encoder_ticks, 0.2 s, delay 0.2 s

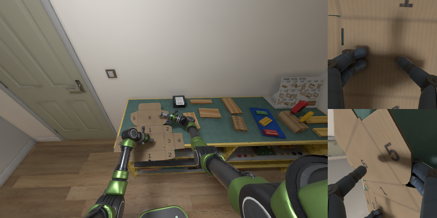R joints 6 33 40 103 -67 59, 758 -100 72, 53 63 -57, -19 -56 -80, 56, tips 0 -36 145, 12 35 146, -12 38 147. L joints -11 11 89 37 -80 86, 593 60 21, 35 0 -94, -13 -99 -5, 53, tips 0 35 145, 12 -35 146, -12 -35 145. Torso joints 682. Base. Camera 110 -13 840, 70 -10 -71, -15 -99 0
2119,2421,2504,3217,1283,2721,56,0,-36,145,12,35,146,-12,38,147,1918,2174,3056,2466,1140,3025,53,0,35,145,12,-35,146,-12,-35,145,682,0,0,2048

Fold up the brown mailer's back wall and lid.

2120,2425,2487,3224,1243,2656,52,0,-36,145,12,34,146,-12,30,146,1917,2174,3035,2462,1157,3017,56,0,38,146,12,-35,146,-12,-35,147,681,0,0,2048
